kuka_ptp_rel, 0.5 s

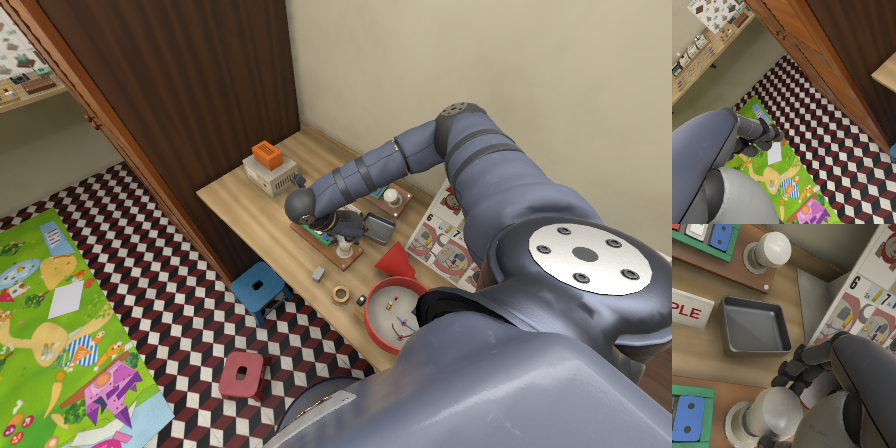R joints 74 45 -108 107 -116 102 -7, 415 -298 90, 0 0 -100, -25 -97 0, 38, tips 15 21 124, 24 74 126, 6 73 125, -10 41 57, -21 41 52. L joints 113 51 -75 117 84 -98 65, 472 186 514, 0 0 -100, -100 0 0, 96, tips 15 12 123, 21 -106 124, 4 -106 125, -13 -107 122, -28 -104 102. Torso joints 793. Base. Head -36 54. Camera 109 -43 695, 48 -35 -80, -59 -81 0

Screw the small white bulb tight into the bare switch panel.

R: PTP_REL {A1 -6.52, A2 1.35, A3 13.93, A4 -19.47, A5 28.79, A6 -2.22, A7 37.78}
R: GRIP(23.4)
R: SET_ring({ring_x 0.3, ring_y 1.7, ring_z -0.9})
L: PTP_REL {A1 -0.14, A2 0.14, A3 -0.05, A4 0.25, A5 -0.11, A6 0.12, A7 0.11}
SET_torso({t1 1.6})
